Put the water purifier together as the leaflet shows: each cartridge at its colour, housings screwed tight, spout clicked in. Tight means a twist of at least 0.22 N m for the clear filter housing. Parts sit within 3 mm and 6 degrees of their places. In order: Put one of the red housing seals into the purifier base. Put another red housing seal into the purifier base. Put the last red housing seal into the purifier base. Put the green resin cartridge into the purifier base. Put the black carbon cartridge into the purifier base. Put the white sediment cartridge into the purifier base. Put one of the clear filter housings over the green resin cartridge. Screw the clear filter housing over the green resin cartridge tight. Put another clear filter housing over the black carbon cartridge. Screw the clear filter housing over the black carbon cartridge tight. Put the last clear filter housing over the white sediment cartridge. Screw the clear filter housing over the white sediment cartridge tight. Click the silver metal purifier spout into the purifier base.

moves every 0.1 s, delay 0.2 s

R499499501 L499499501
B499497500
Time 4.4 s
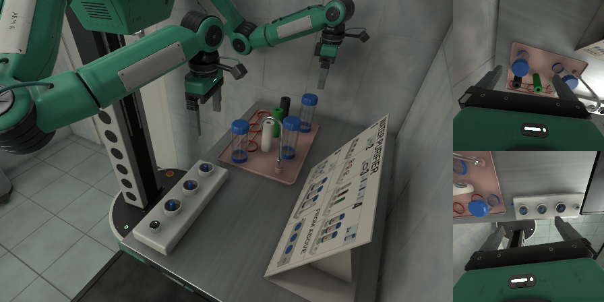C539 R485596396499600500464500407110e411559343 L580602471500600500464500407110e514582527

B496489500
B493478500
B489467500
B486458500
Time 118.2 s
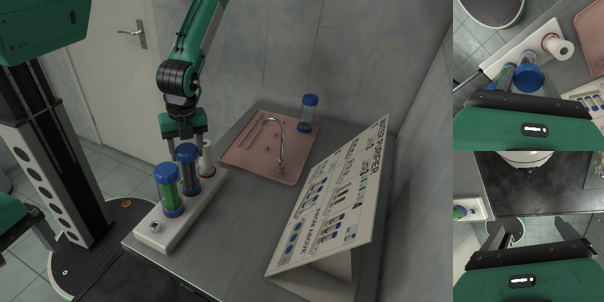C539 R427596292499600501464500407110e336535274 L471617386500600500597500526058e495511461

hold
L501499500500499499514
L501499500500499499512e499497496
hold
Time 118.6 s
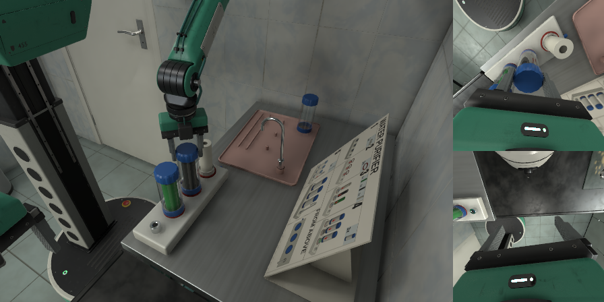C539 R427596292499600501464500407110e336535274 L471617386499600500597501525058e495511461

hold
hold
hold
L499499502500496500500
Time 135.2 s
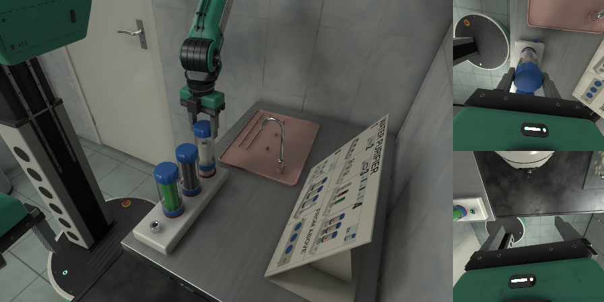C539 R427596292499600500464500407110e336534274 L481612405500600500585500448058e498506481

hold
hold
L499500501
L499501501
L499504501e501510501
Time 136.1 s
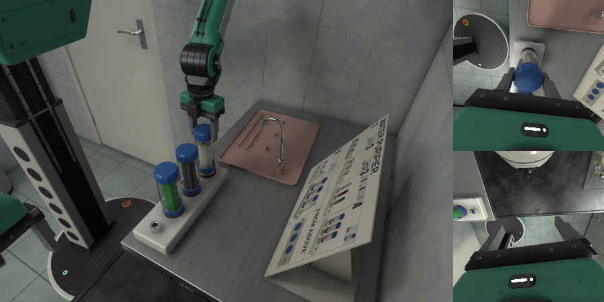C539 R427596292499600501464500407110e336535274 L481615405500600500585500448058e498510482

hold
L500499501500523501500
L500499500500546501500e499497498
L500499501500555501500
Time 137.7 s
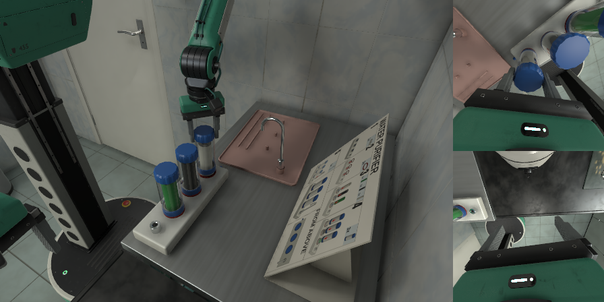C539 R427596292499600500464500407110e336535274 L481616405500600500400500493058e498507479

L500499501500556501500
L500499501499556501500e500496497
Re502503500 L500499501499555501500
L500499501500555501500e501509507
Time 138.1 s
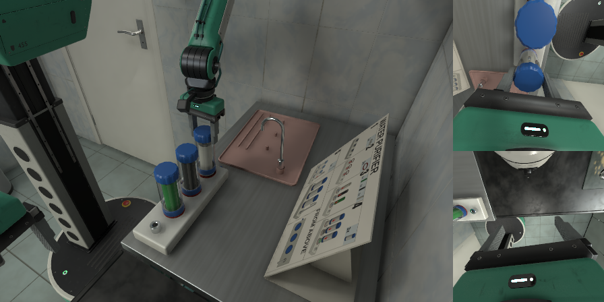C539 R427596292499600501464500407110e336534274 L481616405500600500428500569058e497506479

L500499501500556500500
L501499501500556501500
L501499501500555500500
L500499501500555500500e500495497
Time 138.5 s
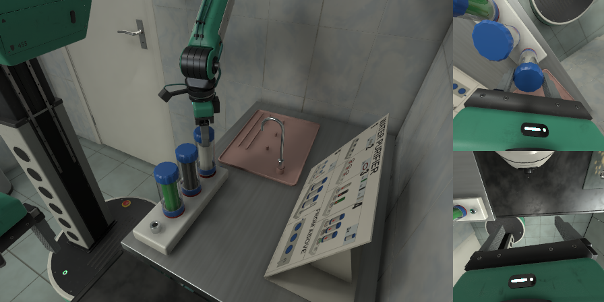C539 R427596292499600500464500407110e336534274 L481616405500600500503500600058e498508480

Re502506501 L501499501500555500500
L501499501500555500500e499494494
L501499501500552500500
L501499500500533500500
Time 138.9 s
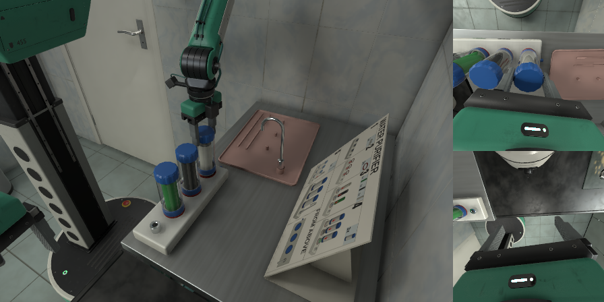C539 R427596292499600501464500407110e336536275 L481616405500600500576500565058e497506479

hold
hold
hold
L501499501500500500514
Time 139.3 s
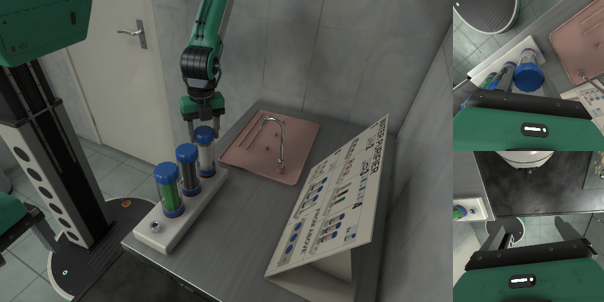C539 R427596292499600500464500407110e336536274 L481616405500600500595500531058e497506478

L501499501500500500512
hold
L499499501
L498499501500496500500
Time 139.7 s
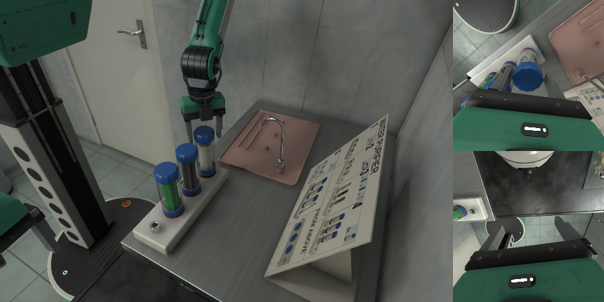C539 R427596292499600501464500407110e336536274 L482616405500600500595500530070e497506478

L498499502500477500500
L499500502500456500500e501503502
L500500502500446500500
L500500501500445500500e500504501
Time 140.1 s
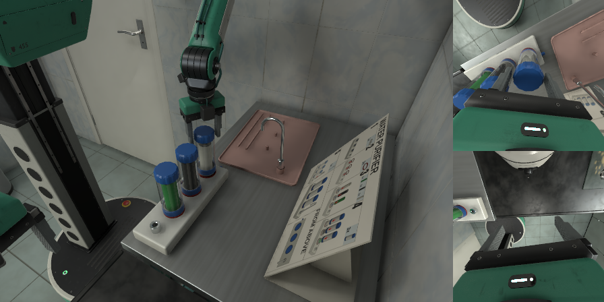C539 R427596292499600501464500407110e336535275 L481616405500600500580500561070e498506479

L499500502500445500500
L499498501500445500500
L499498501500444500500e500506502
L499500501500444500500
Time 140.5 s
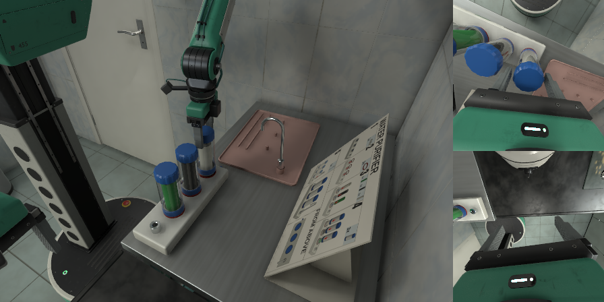C539 R427596292499600501464500407110e336535275 L481616405499600500509500600070e498509481

L499499501501445500500e500505500
L499500502501445500500
L499500501500445500500e500505501
L499499501500445500500
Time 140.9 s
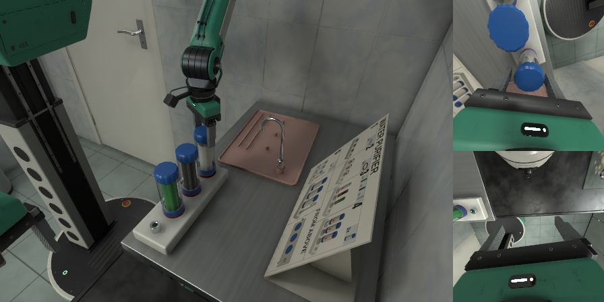C539 R427596292499600501464500407110e336535275 L481616405500600500432500573070e498511482

L500498501500445500500
L499500502500445500500e500508504
L499500502501445500500
L500499501501444500500e500507503
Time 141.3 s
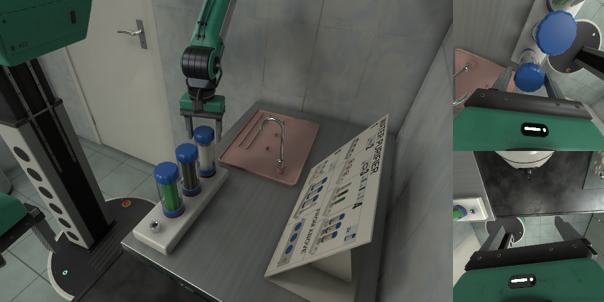C539 R427596292499600501464500407110e336535275 L481616405500600499400500499070e498513484

L500499501500444500500
L499499501500445500500e500507505
L499500502500445500500
L499500502500445500500e499509502
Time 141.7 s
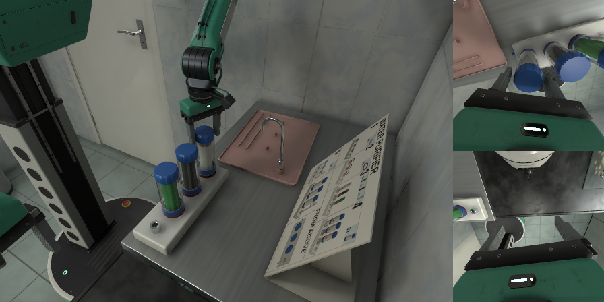C539 R427596292499600501464500407110e336536274 L481616405499600500434499425070e498517486

L499499501500445500500
L499499501500449500500e499509502
L499500502500468500500
L499499502500488500500
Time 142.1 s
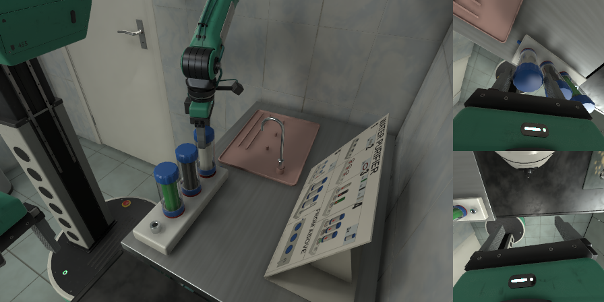C539 R427596292499600501464500407110e336535275 L481616405499600500509500400070e497520487

L500499501
L500499501500501500478
hold
hold
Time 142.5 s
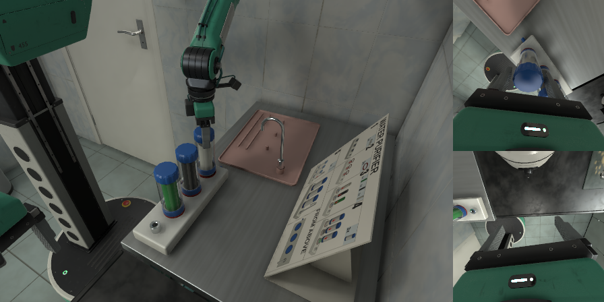C539 R427596292499600501464500407110e336535275 L481616405499600500519500402058e497521488

hold
L499499501500504500500
L499500501500523500500e500497495
L499500501499544500500
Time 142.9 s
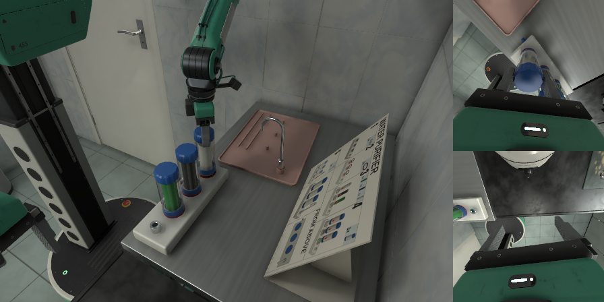C539 R427596292499600501464500407110e336535275 L481616405499600500517500401058e497521488

L499500501499553500500e501491494
L499500501499555500500
L499500501499555500500
L499500501499555500500e500494495
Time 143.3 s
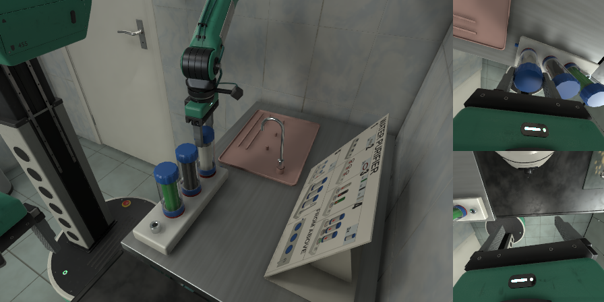C539 R427596292499600501464500407110e336536275 L481616405500600501446500416058e498517485

L500500501499555501500
L500500501499555501500e500494495
L500499501499556501500
L500499501499556501500e500495497
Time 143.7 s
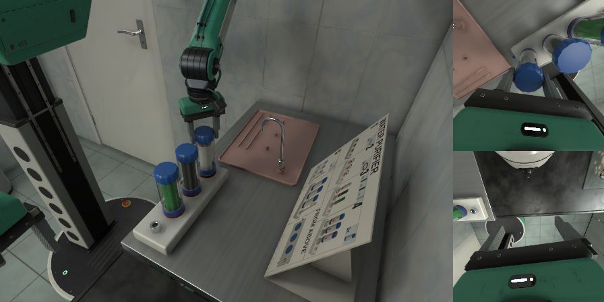C539 R427596292499600501464500407110e336535275 L481616405500600501402501483058e498514483

L500499501499555502500
L500499501499555502500e500495497
L500500502499555501500
L500500502500555501500e501496497
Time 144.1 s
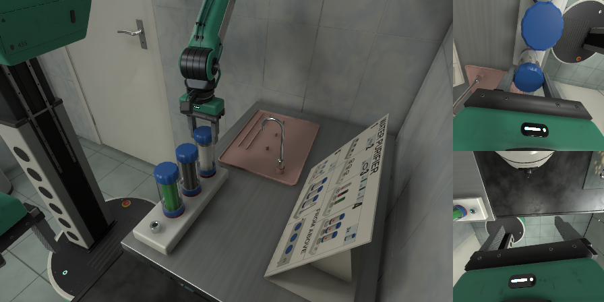C539 R427596292499600501464500407110e336535275 L481616405501600500421501562058e498511482

L501499501500555501500
L501499501500555501500e500496496
L501499501500555501500
Re502502500 L501499501500555501500e499495494
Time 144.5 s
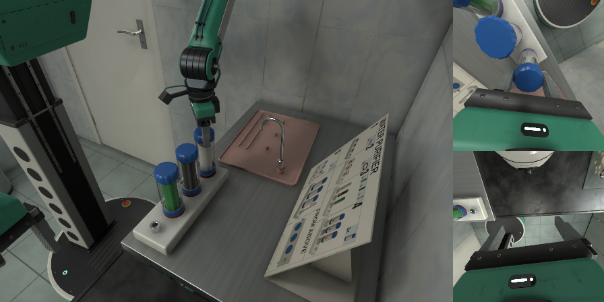C539 R427596292499600501464500407110e336535275 L481616405500600499493501600058e498509481

L501500501500555500500
L501499501500555500500
L501499500500556500500e499495494
L501499500500552500500
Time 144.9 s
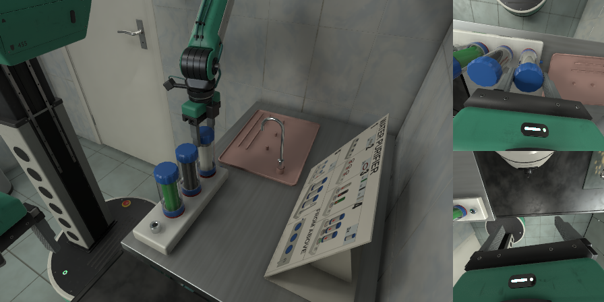C539 R427596292499600501464500407110e336535275 L481616405500600499569501573058e498507480

L501499500500532500500
L501499500500511500500
hold
hold
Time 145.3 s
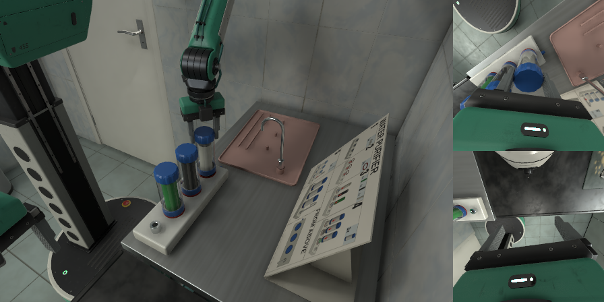C539 R427596292499600500464500407110e336536274 L481616405500600500595501531058e497506478

L501499500500500500514
L501499500500500500512
hold
hold
L499499502500487500500e501506504
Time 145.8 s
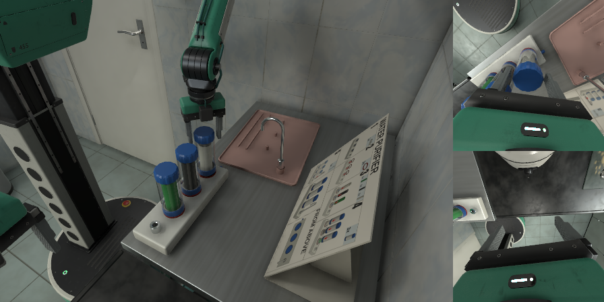C539 R427596292499600501464500407110e336536274 L481616405499600500595501530070e497506478

L499499502500465500500e502517510
L499500502500450500500
L499501502500445500500
L500498501500445500500
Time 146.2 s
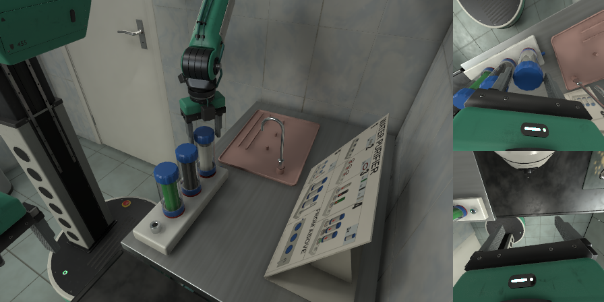C539 R427596292499600501464500407110e336535274 L481616405499600500579501561070e498511482

L499499501501445500500e500506501
L498500501501445500500
L499499501500445500500
L499499501500445500500e500506504
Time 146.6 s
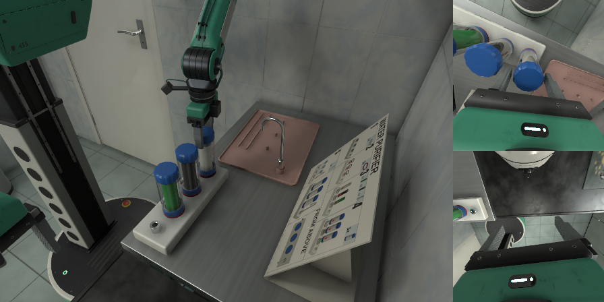C539 R427596292499600501464500407110e336535274 L481616405499600500498500600070e498514483

L500500502501444500500
L499500501501444500500
L499499501500445500500e500507504
L499499502500445499500
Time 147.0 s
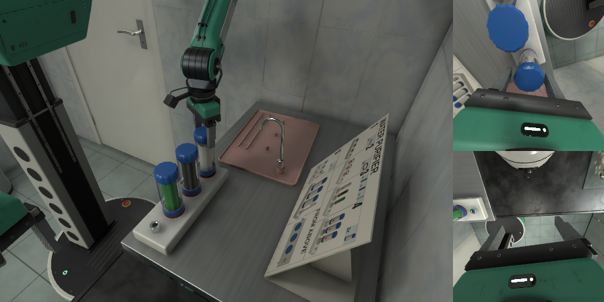C539 R427596292499600501464500407110e336535275 L481616405499600500432499573070e498517485

L499499501501445500500
L499499501500445500500
L500500502500445500500e499508504
L500500502500445500500
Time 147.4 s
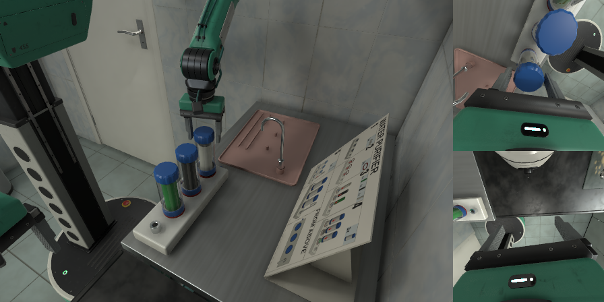C539 R427596292499600501464500407110e336536274 L481616404499600500400499499070e497521488

L499500501501445500500
L499500501501444500500e499509503
L499499501500444500500
L499499501500445500500
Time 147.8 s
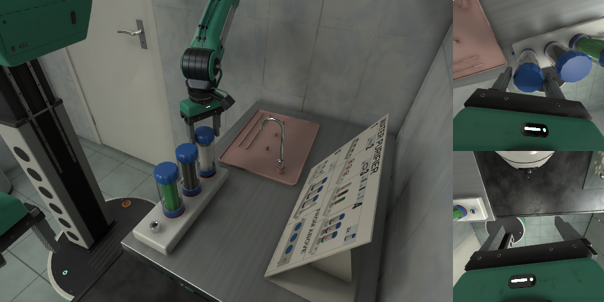C539 R427596292499600501464500407110e336535274 L481616405499600500434500425070e497525489

L499500502500445500500e498510504
L500499502500457500500
L500499501500480500500
L499500501500495500500
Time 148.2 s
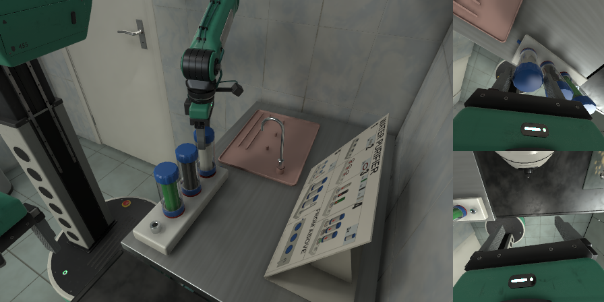C539 R427596292499600501464500407110e336535274 L481616405499600500509500400070e496528491

hold
L499499501500501499478
hold
hold
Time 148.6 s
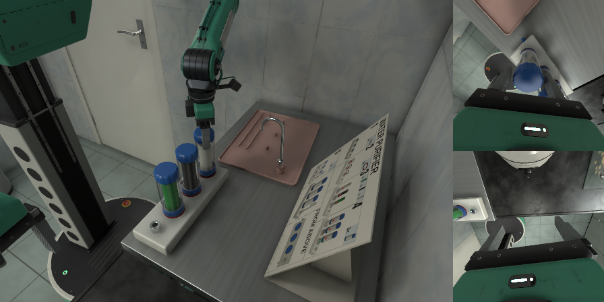C539 R427596292499600501464500407110e336535274 L481616405499600500519500402066e496529491

hold
L499499501499512500500
L499499501499534500500
L500499501499550500500e502489495
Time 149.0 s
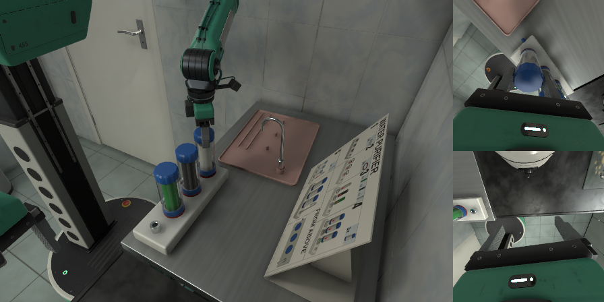C539 R427596292499600501464500407110e336535274 L481616405500600500512500401058e496529491

L500499501499555501500
L499499501499555501500
L499499501499555501500e501492495
L500499501499555501500
